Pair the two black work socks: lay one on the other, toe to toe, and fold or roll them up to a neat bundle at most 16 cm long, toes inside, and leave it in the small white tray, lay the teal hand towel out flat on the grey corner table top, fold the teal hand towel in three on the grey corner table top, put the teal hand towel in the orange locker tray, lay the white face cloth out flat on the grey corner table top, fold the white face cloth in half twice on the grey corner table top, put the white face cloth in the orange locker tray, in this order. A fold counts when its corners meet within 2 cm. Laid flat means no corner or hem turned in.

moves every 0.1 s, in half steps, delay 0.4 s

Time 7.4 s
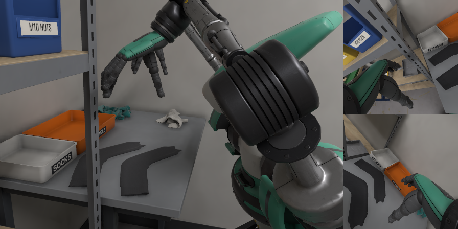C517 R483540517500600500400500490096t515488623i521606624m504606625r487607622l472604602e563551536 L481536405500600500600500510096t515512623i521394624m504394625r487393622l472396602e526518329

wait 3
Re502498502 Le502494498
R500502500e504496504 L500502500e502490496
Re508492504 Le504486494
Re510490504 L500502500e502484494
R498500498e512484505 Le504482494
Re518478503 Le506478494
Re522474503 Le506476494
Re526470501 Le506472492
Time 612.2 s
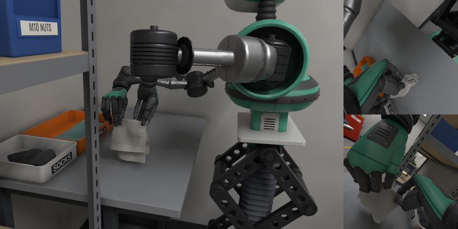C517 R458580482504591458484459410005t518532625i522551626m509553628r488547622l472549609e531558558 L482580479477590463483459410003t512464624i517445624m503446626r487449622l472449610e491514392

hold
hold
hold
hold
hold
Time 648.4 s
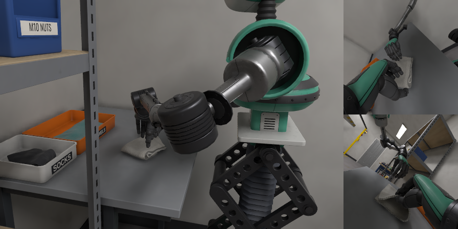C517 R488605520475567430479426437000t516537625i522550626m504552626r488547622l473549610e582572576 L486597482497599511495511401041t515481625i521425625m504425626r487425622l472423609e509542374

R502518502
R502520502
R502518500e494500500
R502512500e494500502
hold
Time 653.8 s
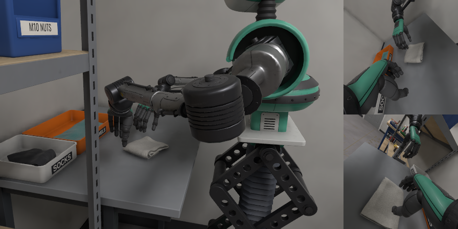C517 R483596513489598482450479416060t515509624i521584625m504585625r487584622l473587610e569556589 L468586458496599510512511401041t515481625i521425625m504425626r487425622l472423609e519531362

hold
R496498502 B498500500
R494500502 B496500500
R492500502 B495500500
R490498502 B494500500
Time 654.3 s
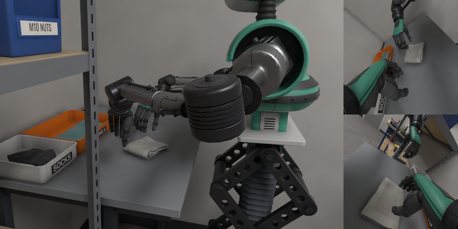C517 R483596513489598482449479416060t515509624i521584625m504585625r487584622l473587610e568556589 L468586458496599510512511401041t515481625i521425625m504425626r487425622l472423609e519531362

R486500503 B492500500
R482500505 B490500500
R482500505 B489500500
R478498505 L502498500 B488500500
R476498505 B488500500
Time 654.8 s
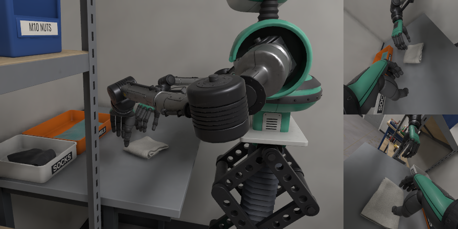C517 R483596513489598482450479416060t515509624i521584625m504585625r487584622l473587610e569557588 L470586458496599510512511401041t515481625i521425625m504425626r487425622l472423609e521531361

R474498507 B487500500
R472500507 B485500500
R472500509 B484500500
R472498507 B484500500
R470498507 B483500500
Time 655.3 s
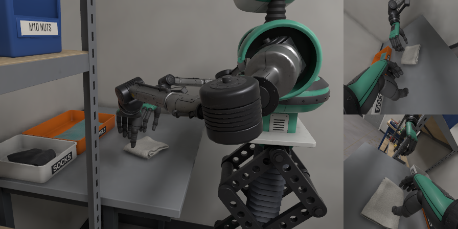C517 R483596513489598482450479416060t515509624i521584625m504585625r487584622l473587610e571558584 L475586457496599510512510401041t515481625i521425625m504425626r487425622l472423609e526531360

R466500506 B482500500
R468500509 B482500500
R468498509 B482500500
R468500509 B482500500
R466500506e472494489 B482500500
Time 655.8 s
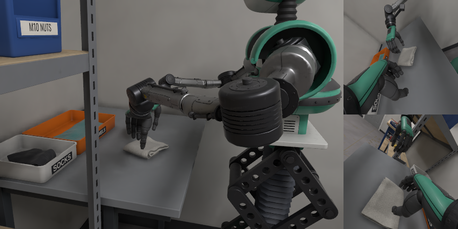C517 R483596513489598482450479416060t515509624i521584625m504585625r487584622l473587610e573559580 L483586455496599510512510401041t515481625i521425625m504425626r487425622l472423609e534531358

R466500508 B483500500
R468500509 B483500500
R470500507 B483500500
R470498507 B483500500
R472498507 B484500500
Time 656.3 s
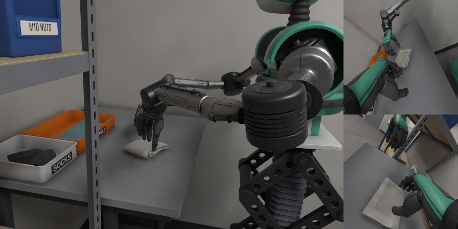C517 R484596513489598482449479416060t515509624i521584625m504585625r487584622l473587610e576559574 L492586453496599510512510401041t515481625i521425625m504425626r487425622l472423609e543531356

R472500507 B485500500
R472500507 B486500500
R476500505 B487500500
R478500507 B488500500
R480500505 B489500500
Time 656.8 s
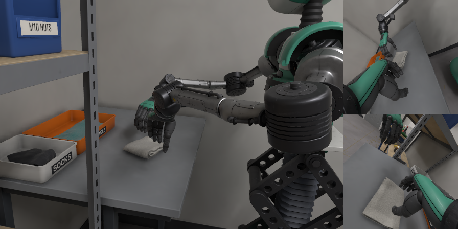C517 R484596513489598482449479416060t515509624i521584625m504585625r487584622l473587610e578558567 L501586451496599510512511401041t515481625i521425625m504425626r487425622l472423609e552531354

R484500503 B490500500
R486498503 B492500500
R488500503 B493500500
R488500503 B495500500
R492500502 B496500500
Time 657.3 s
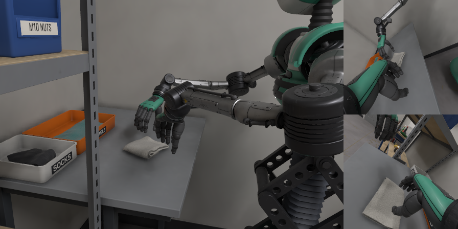C517 R484596514489598482449479416060t515509624i521584625m504585625r487584622l473587610e580557563 L507586449496599510512510401041t515481625i521425625m504425626r487425622l472423609e558531352

R496498500
B498500500
hold
hold
hold
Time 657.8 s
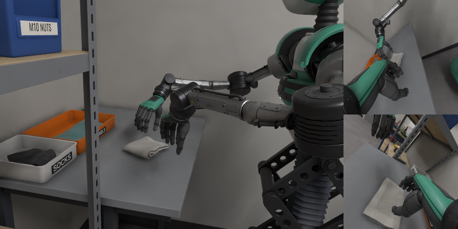C517 R484596514488598482449479416060t515509624i521584625m504585625r487584622l473587610e580556561 L510586449496599510512511401041t515481625i521425625m504425626r487425622l472423609e560531352

hold
R495512486510500492500 L499508512
R489526473523500485500 L497516524
R485532467527500483500 L497522530
R487532473525502485500 L497520528500502500500
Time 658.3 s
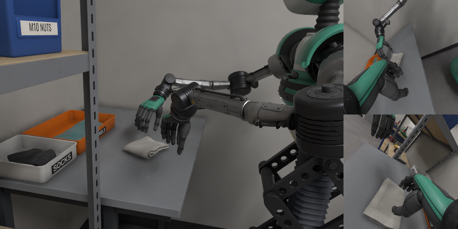C517 R484596513488598482449479416060t515509624i521584625m504585625r487584622l473587610e581556561 L510586449496599510512511401041t515481625i521425625m504425626r487425622l472423609e561531352

R493530484 L497516524500506500500
R498528492506500498500 L499512520500510500500
R502528498 L499510518500512502500
R500526500 L499510516500512502500
R500526500 L497510516500512500500
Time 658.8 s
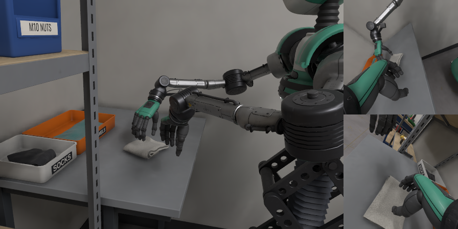C517 R482603508500600499447499415060t515509624i521584625m504585625r487584622l473587610e572553553 L509590454496599510511510401041t515481625i521425625m504425626r487425622l472423609e557535356

R500524500 L497510514500512500500
R502516500 L498506510
hold
Rr500501500
Rm500500501
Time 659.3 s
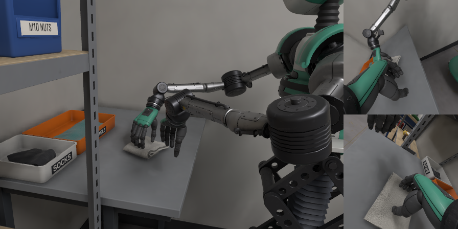C517 R482610508500600500448500415060t515509624i521584625m504585625r487584622l473587610e572554551 L509593458497599510502510401041t515481625i521425625m504425626r487425622l472423609e554538359

R502504502502502498500
R512504503502514498500
R522504505502524498500i499500500
R530504505500530500500r501500500
R532504505500532500500i500500501
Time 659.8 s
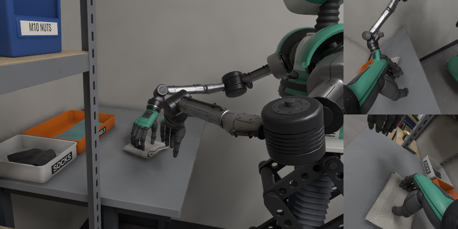C517 R482611508499600500447499415060t514509624i521584625m504584625r487585622l473587610e572555550 L509594460497599510498510401041t515481625i521425625m504425626r487425622l472423609e553539361

R534502506500534498500
R532502503500534498500
R532502503500532498500i500498500e533504530
R532502503500532500500t501504500i500500499r499495500l500496500
R532502505502532500500t501509500i500498500m500497500
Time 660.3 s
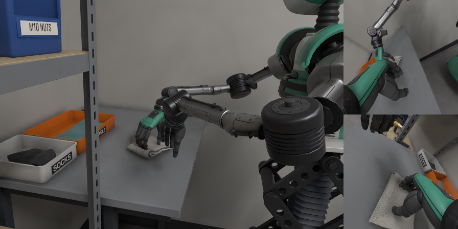C517 R488611508499600500428499431061t514509624i521585626m504585626r488585622l473587610e581559559 L509594460497599510498510401041t515481625i521425625m504425626r487425622l472423609e553539361

R534502504502532498500t501512499i500496500m500496499l500496499
R534502504500532498500t500507499m500495499r500497500l500497500
R536502504500534498500i500497500m500495500r500496500l500496500
R536502506500534498500i500498500m500496500r500495500l500496500
R538502506500534498500t500499501r500496500
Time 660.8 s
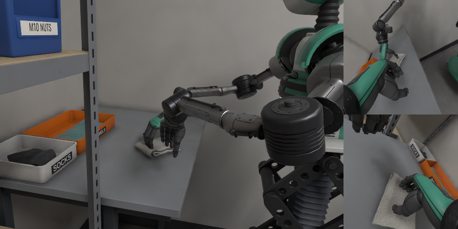C517 R495611509499600500413499451054t515515624i521584626m504584626r487581622l473583610e588560564 L509594460497599510499510401041t515481625i521425625m504425626r487425622l472423609e553539361

R538502504500532498500m500497500r500497500l500498500
R540502504500532500500i500499500r500498500l500498500
R538500506502532500500r500498500
R538500506502534498500i500499500m500498500r500498500l500498500
R538502504500534498500
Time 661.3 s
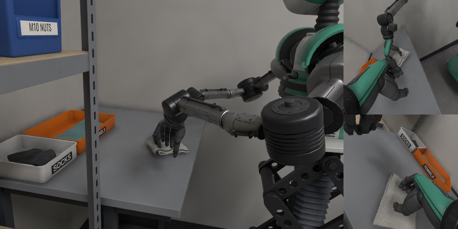C517 R504611510500600500403500478046t515519624i521580626m504580625r487576622l473577609e595563566 L509594460497599510499510401041t515481625i521425625m504425626r487425622l472423609e553539361

R540502504500534498500i500499500
R540502504500532500500r500499500
R536500504500530500500e514508497
R524502503500520498500m500499500
hold
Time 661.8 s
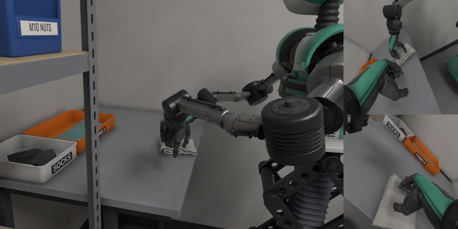C517 R514611511500600500400500509045t515519625i521580626m504577625r487573622l473575609e603568566 L509594460497599510499510401041t515481625i521425625m504425626r487425622l472423609e553539361

Ri500499500m500499500l500499500
hold
R502500500
R508494498r500499500
R514486497
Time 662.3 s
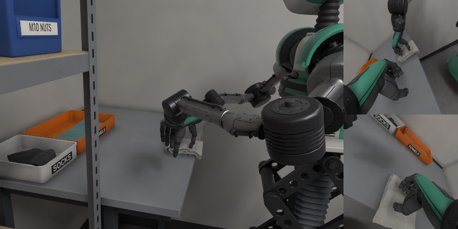C517 R519611511500600500403500523044t515519625i521579626m504577625r487573622l473575609e605569565 L509594460497599510498510401041t515481625i521425625m504425626r487425622l472423609e553539361

R518474499502500504500m500499500
R520464503504500510500
R532466505505498522500t500497500m500502500r500507500l500507500
R546474508507498532500t500491500i500505500m500508500r500513500l501509500
R556482509508496536500t500491500i500506500l500511500
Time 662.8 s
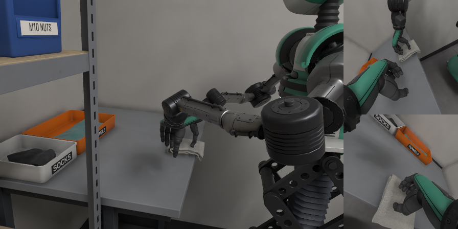C517 R521610511500600500403500523044t515519625i521579626m504576625r487572622l473574609e605569566 L509594460497599510498510401041t515481625i521425625m504425626r487425622l472423609e553539361

R558484507508496538500m500505500
R554494504508496538500
R550504500508498538500
R544516498508498538500
R540524496508498538500e544498500
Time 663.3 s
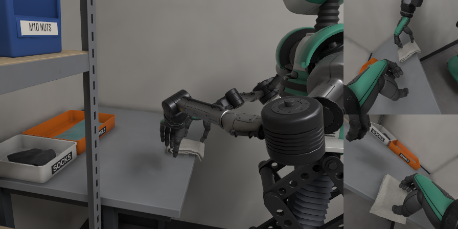C517 R532602513473596506406472520059t515510625i521584626m504584625r487584622l472586609e620565574 L509594460497599510498510401041t515481625i521425625m504425626r487425622l472423609e553539361

R538532494508496538500e536504494
R536532492506496536500e529508489
R524522493505498524500
R510510496
R502502500500500502500
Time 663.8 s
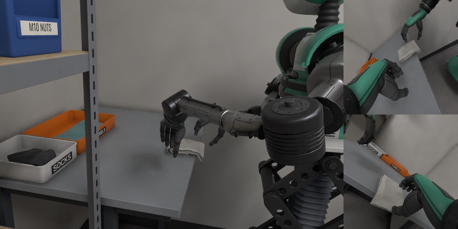C517 R541604513446583511418445516060t515509625i521584626m504584625r487584622l472587609e631563575 L509594460497599510499510401041t515481625i521425625m504425626r487425622l472423609e553539361

R500500500
hold
R498504500t500498500i500502500m500503500r500503500l500502500
R496520502502500508500t500495500i500505500m500505500r500505500l501503500
R492538504503500514500l500502499
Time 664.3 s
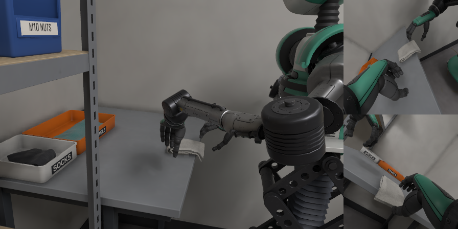C517 R544608512434574512427433513060t515509625i521584626m504584625r487584622l472587609e635564574 L509594460497599510499510401041t515481625i521425625m504425626r487425622l472423609e553539361

R488548505503500518500l500502499
R484544507503500518500m500501500r500501500
R478530507501498512500
R472516507
R468504509500500500500
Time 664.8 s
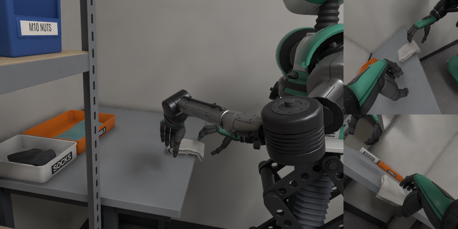C517 R543613513430570513431428512069t515505625i521589626m504589625r487589622l473588610e635566572 L509594460497599510499510401041t515481625i521425625m504425626r487425622l472423609e553539361

R470498507
R476488505
R486482503
R494476502
R498474502
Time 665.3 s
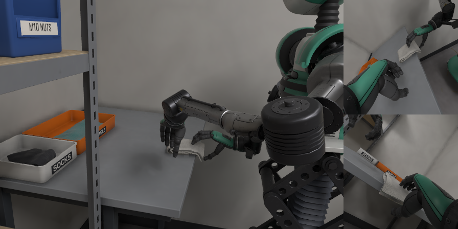C517 R535618515425564513437424511070t515505625i521589626m504589625r487590622l473587610e632570569 L509594460497599510498510401041t515481625i521425625m504425626r487425622l472423609e553539361

R498474502
R498476500
R498484500
hold
hold
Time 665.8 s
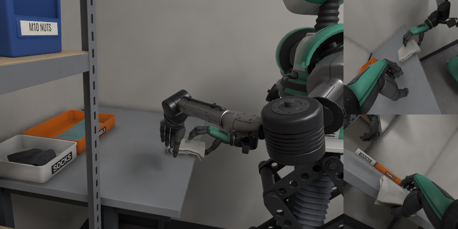C517 R533612515425565513436424511070t515504625i521589626m504589625r487590622l473587610e631569570 L509594460497599510498510401041t515481625i521425625m504425626r487425622l472423609e553539361

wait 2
R502500500t500504500i500496500m500495500r500495500l499498500
R504502500l499498500
Rt500504500i500496500m500495500r500495500l499500499
R504504498t500504500i500496500m500495500r500495500l499503498
R504502498t500504500i500496500m500495500r500495500
R506502498t500504500i500496500m500495500r500495500
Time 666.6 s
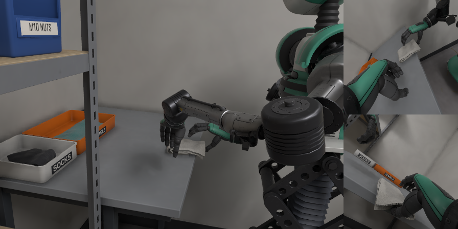C517 R533610515425565513436424511065t515506625i521587626m504586625r487587622l473584611e632568571 L509594460497599510499510401041t515481625i521425625m504425626r487425622l472423609e553539361

R504502500t500504500i500496500m500495500r500495500l499508498
R504502500t500504500i501495500m500495500r500495500
R504502500t500504500i501495500m500495500r500495500
R504502498t500504500i500494500m500495500r500495500
R504502498t500504500i500494500m500495500r500495500
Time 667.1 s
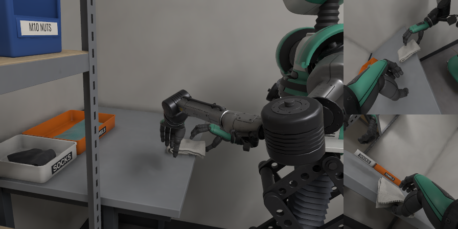C517 R534611515425565513436424511053t515512625i520581626m504579625r487579622l473583611e632568571 L509594460497599510499510401041t515481625i521425625m504425626r487425622l472423609e553539361

R504502498t500504500i500494500m500495500r500495500
R504502500t500504500i500494500m500495500r500495500
R502502500t500504500i500494500m500495500r500495500
R502502500t500505500i500494500m500495500r500495500
R504502498t500505500i500494500m500495500r500494500
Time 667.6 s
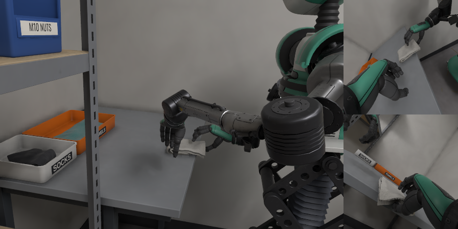C517 R535612515425565513436424511038t515518625i521572626m504570625r487571622l472590609e633568570 L509594460497599510499510401041t515481625i521425625m504425626r487425622l472423609e553539361

R504502498t500505500i500494500m500495500r500494500
R504502500t500505500i500494500m500495500r500494500
R504502500t499505500i500493500m500495500r500494500
R504502500t499505500i500493500m500495500r500494500
R504502498t500505500i500493500m500494500r500494500
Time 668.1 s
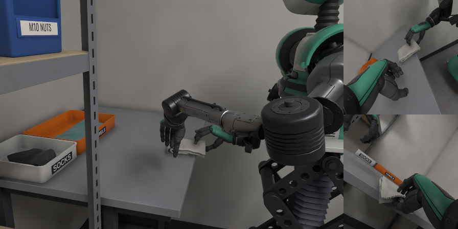C517 R536612515425565513436424511023t515525625i521562626m504562625r487562622l472590609e633569570 L509594460497599510499510401041t515481625i521425625m504425626r487425622l472423609e553539361

R504502498t500506500i500492499m500494500r500494500
R504502500t500506500i500493498m500494500r500494500
R504502500t500507499m500494499r500495499
Ri499495499m500498499
Rt501514496i499492497m500497498
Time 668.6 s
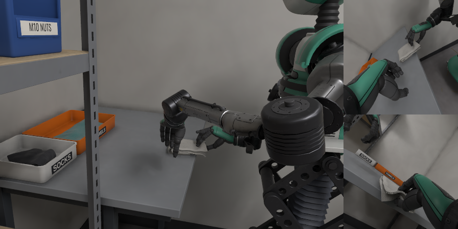C517 R537613515425565513436424511009t515531625i521554626m504555626r487554622l472590609e633569570 L509594460497599510499510401041t515481625i521425625m504425626r487425622l472423609e553539361

Rt502519494i498489496m500496498
Rt502519494m500495498
hold
Ri499489496
hold
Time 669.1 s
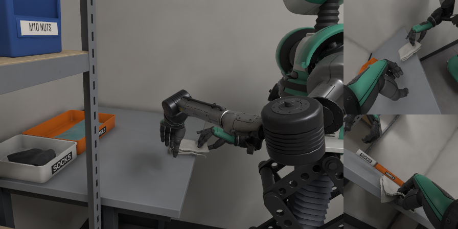C517 R537613515425565513436424511003t515532625i522551626m504550626r487547621l472590609e634569570 L509594460497599510499510401041t515481625i521425625m504425626r487425622l472423609e553539361

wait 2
R492482502498500494500e492492510
R484464501499500488500e489484516
R476452503499500484500e487482517
R472452505497502482500e485484515
R466452504495502476500
R458450506495500472500
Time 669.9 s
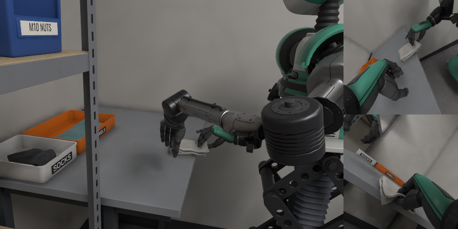C517 R536611515427567513434425512002t514533625i520550626m504549626r488547621l472590609e633568571 L509594460497599510498510401041t515481625i521425625m504425626r487425622l472423609e553539361

R454452506493500470500
R454452508493500470500
R454452506493500470500
R458454504495500472500
R474470503497500480500
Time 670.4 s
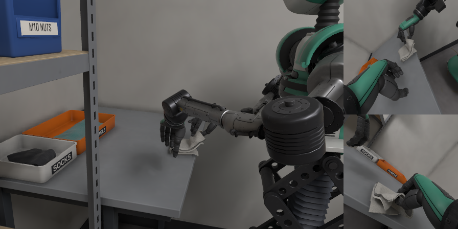C517 R528600515441580511421440514002t514533625i520550625m504549626r488547621l472590609e628564574 L509594460497599510498510401041t515481625i521425625m504425626r487425622l472423609e553539361

R490488502
hold
hold
hold
hold
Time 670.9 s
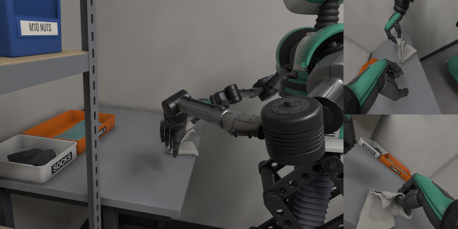C517 R520591517460592508410460516002t514532625i520550625m504549626r488547621l472590609e616563575 L509594460497599510498510401041t515481625i521425625m504425626r487425622l472423609e553539361

hold
hold
hold
R490470502498492492500
R478442501499484484500e463468518
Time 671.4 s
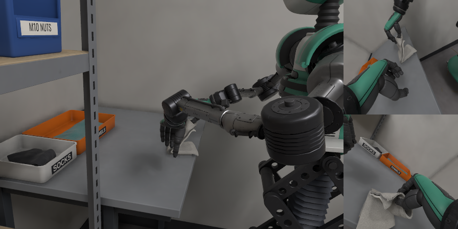C517 R520591517460591508410459516002t514532625i520550625m504549626r488547621l472590609e616563575 L509594460497599510499510401041t515481625i521425625m504425626r487425622l472423609e553539361

R470424501497480482500e451460518
R472426501497480480500e451464512 L500500500
R474426499497480480500e450468506
R476426493499480480500e446468500
R478430489501474484500
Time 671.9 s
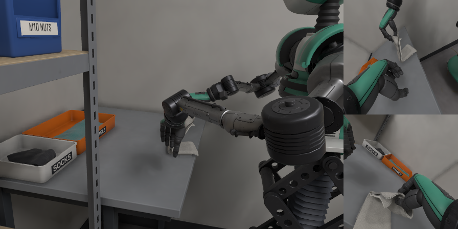C517 R517584517466594505407466510002t514532625i520550625m504549625r488547621l472590609e613560576 L509594460497599510499510401041t515481625i521425625m504425626r487425622l472423609e553539361

R481434487501466488500
R485442485500462490500
R487442483502462490500
R489442479502462490500
R489442477502460490500
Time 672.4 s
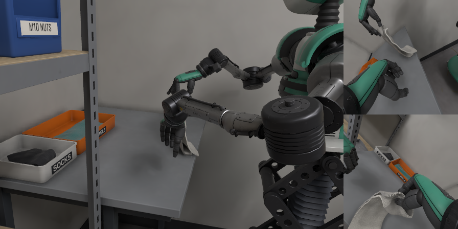C517 R511565515482598499402482487002t515532626i520550625m504548625r488547621l472590609e598550578 L509594460497599510498510401041t515481625i521425625m504425626r487425622l472423609e553539361

R489448473502460490500
R491458472502462490500
R495474474502462494500
R499486478502462496500
R501492480502460498500
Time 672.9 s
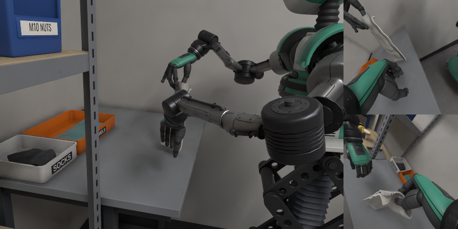C517 R509550510491600497411491455002t516532626i520550625m504548625r488547621l472590609e587543575 L509594460497599510498510401041t515481625i521425625m504425626r487425622l472423609e553539361

R503494478502460496500
R503496476504460498500
R501498474504462498500
R503500474502462498500
R503500474502460496500
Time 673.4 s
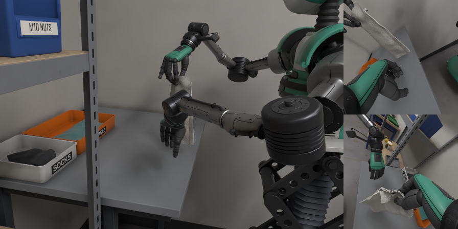C517 R508546504496600497429495430002t517532626i520550625m504548625r488547621l472590609e581541571 L509594460497599510498510401041t515481625i521425625m504425626r487425622l472423609e553539361

R503500474502460496500
R503498474502464498500
R503498484502476498500
hold
hold
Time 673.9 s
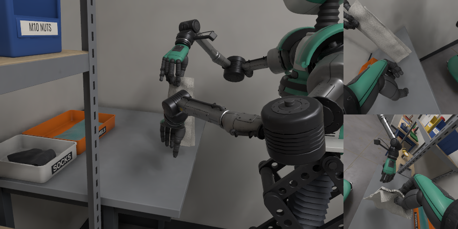C517 R509546498499600499458499409001t518532626i520550625m504547625r488547621l472590609e575540566 L509594460497599510499510401041t515481625i521425625m504425626r487425622l472423609e553539361

hold
hold
hold
hold
hold
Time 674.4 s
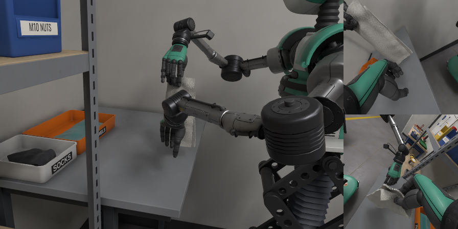C517 R509546495501600500471500404001t518532626i520550625m504547625r488547621l472590609e571539562 L509594460497599510498510401041t515481625i521425625m504425626r487425622l472423609e553539361

hold
hold
hold
hold
hold
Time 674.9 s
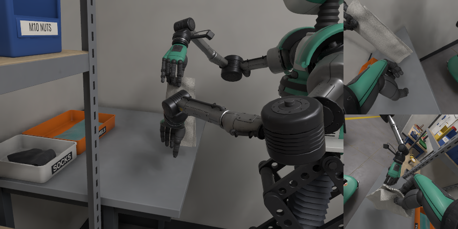C517 R509546495500600500470500404001t518532626i520550625m504547625r488547621l472590609e571539562 L509594460497599510499510401041t515481625i521425625m504425626r487425622l472423609e553539361

hold
hold
hold
hold
hold
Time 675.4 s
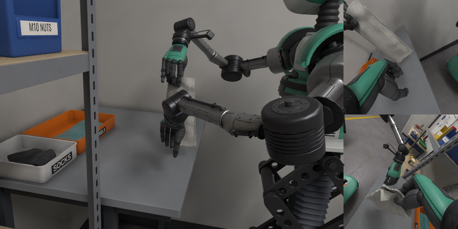C517 R509546495500600500470500404001t518532626i520550625m504547625r488547621l472590609e571539562 L509594460497599510499510401041t515481625i521425625m504425626r487425622l472423609e553539361

hold
hold
hold
hold
hold
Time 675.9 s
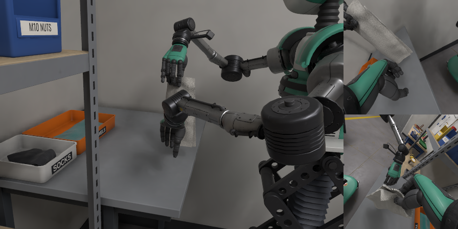C517 R509546495500600500470500404001t518532626i520550625m504547625r488547621l472590609e571539562 L509594460497599510499510401041t515481625i521425625m504425626r487425622l472423609e553539361

hold
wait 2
R498516490503492512500
R499532482505484524500
R500542490507484524500
R504542508505488516500
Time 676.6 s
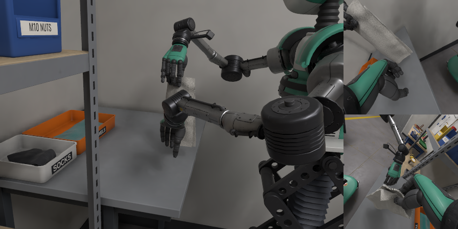C517 R509546495500600500470500404001t518532626i520550625m504547625r488547621l472590609e571539562 L509594460497599510499510401041t515481625i521425625m504425626r487425622l472423609e553539361

R507544528502494508500
R510542541
R512542547
R512542549
R512542549
